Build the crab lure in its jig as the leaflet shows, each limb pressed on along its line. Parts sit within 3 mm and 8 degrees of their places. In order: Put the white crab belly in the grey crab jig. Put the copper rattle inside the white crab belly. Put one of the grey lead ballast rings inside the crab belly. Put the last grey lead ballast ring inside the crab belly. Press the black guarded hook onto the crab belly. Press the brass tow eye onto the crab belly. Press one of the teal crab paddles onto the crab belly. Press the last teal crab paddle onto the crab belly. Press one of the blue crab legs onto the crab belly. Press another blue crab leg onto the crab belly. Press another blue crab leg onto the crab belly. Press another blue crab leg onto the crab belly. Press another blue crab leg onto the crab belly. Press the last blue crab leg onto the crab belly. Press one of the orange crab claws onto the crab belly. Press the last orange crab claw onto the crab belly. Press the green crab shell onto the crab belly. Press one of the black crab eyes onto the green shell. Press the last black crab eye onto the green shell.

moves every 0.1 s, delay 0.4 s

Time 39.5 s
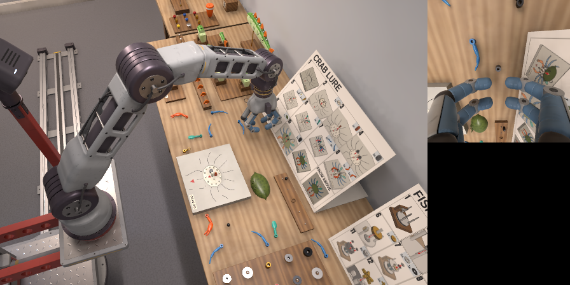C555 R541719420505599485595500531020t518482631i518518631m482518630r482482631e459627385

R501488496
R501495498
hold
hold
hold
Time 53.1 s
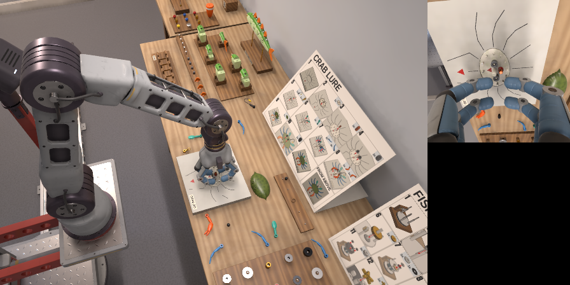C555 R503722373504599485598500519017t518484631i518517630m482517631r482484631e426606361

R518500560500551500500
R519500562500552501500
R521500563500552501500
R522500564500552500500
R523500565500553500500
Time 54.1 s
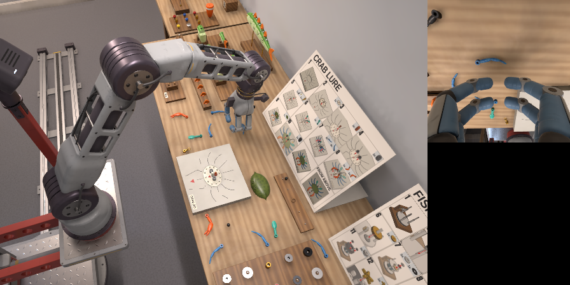C555 R521722430483598497513500401017t518484631i518517630m482517631r482484631e456625386

R515510534501528499500
R511509522501518499500
R507507513501511500500
R503504506500505500500
R501501502
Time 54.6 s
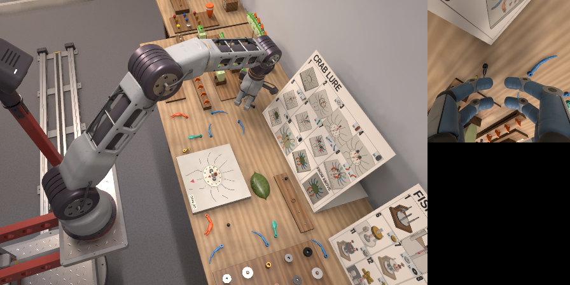C555 R531725455485598509447499415017t518484631i518517630m482517631r482484631e465639398

hold
hold
hold
R500501500
R500503500500501500500
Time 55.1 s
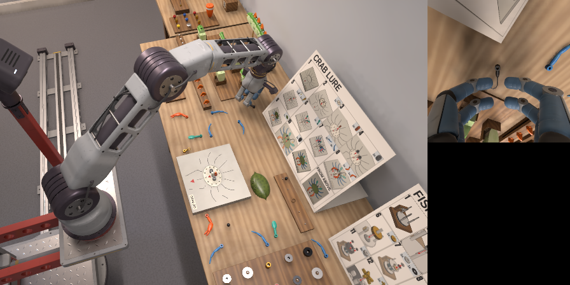C555 R533727459486598510439500421017t518484631i518517630m482517631r482484631e466641400

R500505500500502500500
R501506500501502500500
R501507500501502500500
R501507500500502500500
R500506501
R500506501500501499500
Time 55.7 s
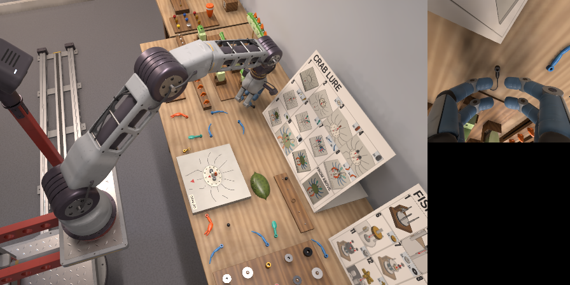C555 R533728459486598511437500422017t518484631i518517630m482517631r482484631e466641400

R500506500
R500506500
R500505500
R500505500
R500504500
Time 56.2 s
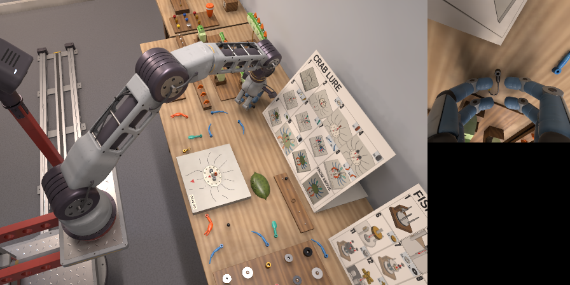C555 R533732459487599512435501424017t518484631i518517630m482517631r482484631e467642400

R500505500
R500500500
Ri500500501
Rt500499501
hold
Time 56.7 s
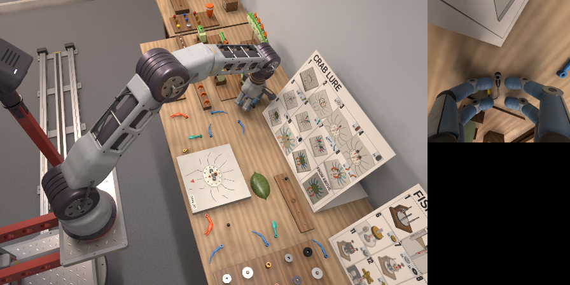C555 R533734459488599512435501424016t518484630i518517630m482517631r482484631e467642400

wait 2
R500499500
Rt500502500i500498500m500498500r500502500
R500499500t500505500i500495500m500495500r500505500
Ri500495500m500495500r500505500
Rt500504500i500495500m500495500r500505500
Rt500503500i500495500m500495500r500505500
Rt500503500i500495500m500495500r500505500
Rt500504500i500495500m500495500r500505500
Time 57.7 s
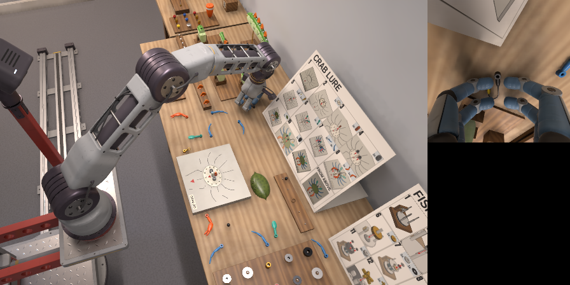C555 R533733459487599512435501424011t518487631i518514631m482514631r482486631e467642400

Rt500500499i500499499m500499499r500501499
Rt500501498i500496497m500497498r500503498
R500500500t500502497i500494496m500496497r500504497
R500499500t500504498m500495497r500505497
R500495500
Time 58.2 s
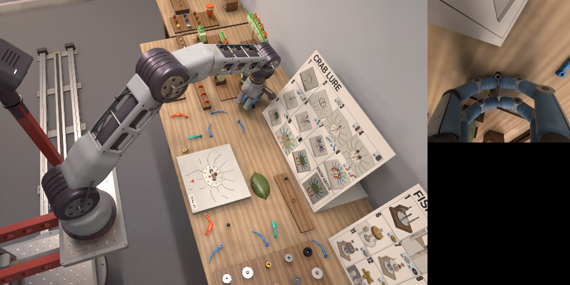C555 R533733459487599512435501424002t518491631i518508632m482507631r482493631e467642400

R500490500m500496498
R500485500
R500483500
R500488500
hold
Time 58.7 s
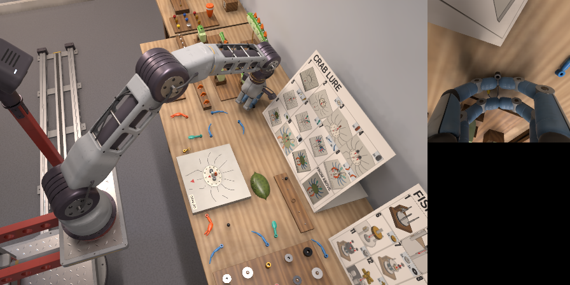C555 R533732459487599512435501424002t518491631i518508631m482506630r482494630e467642400

R500500500
hold
hold
R498498496500494501500
R496496490500487501500
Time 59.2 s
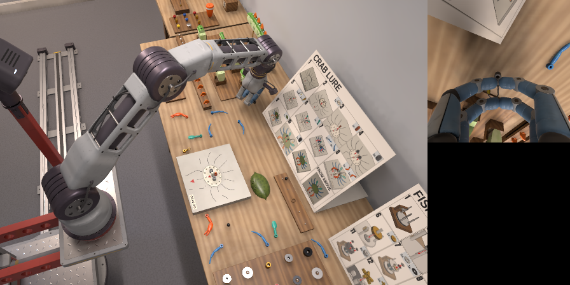C555 R533727459487599512435501424002t518491631i518508631m482506630r482494630e466641399

R493493481500476500500
R489492473500466500500
R487491465500456500500
R487493461500449501500
R487495458500445501500
R488498458500445501500
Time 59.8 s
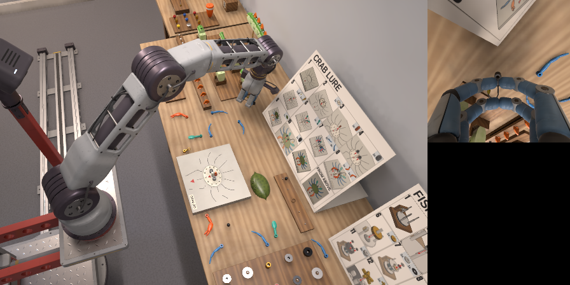C555 R531724452484598507461500408002t518491631i518508631m482506630r482494630e464637397

R490499458500445500500
R491499459500445500500
R492499460500444501500
R492500461499445501500
R493500463499445500500
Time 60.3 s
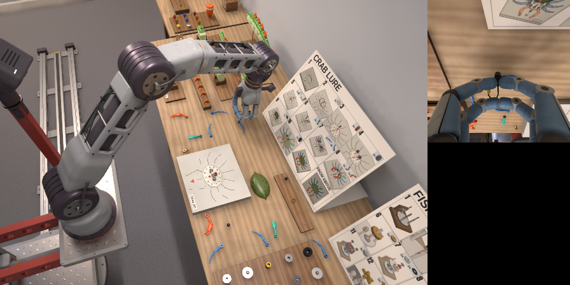C555 R525722431484598492549501413002t518491631i518508631m482506630r482494630e458628389

R494499464500445500500
R494500465500445500500
R494500467500445500500
R493500468500444500500
R493500469500445500500
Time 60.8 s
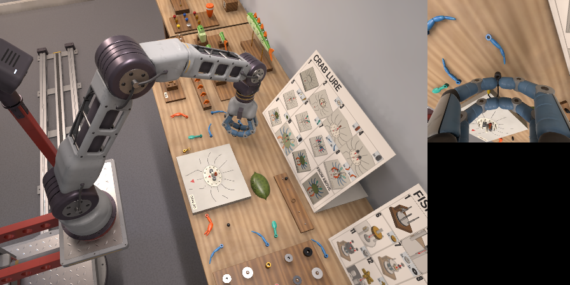C555 R521722412497598482599501490002t518491631i518508631m482506630r482494630e449619381

R492500471500446500500
R491500473500447499500
R490501474500449499500
R489502475500451500500
R489504478500454500500
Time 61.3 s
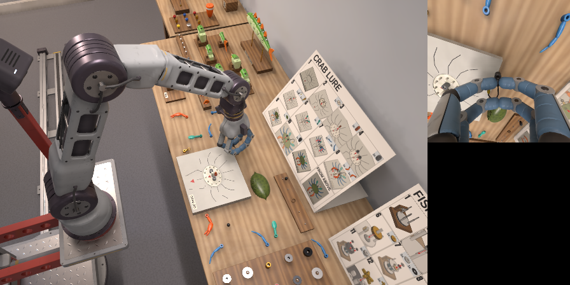C555 R519722396513598488566501575002t518491631i518508631m482506630r482494630e437610370

R489505480500457500500
R491506483500465500500
R494505488500475500500
R496503493500486500500
R498501497
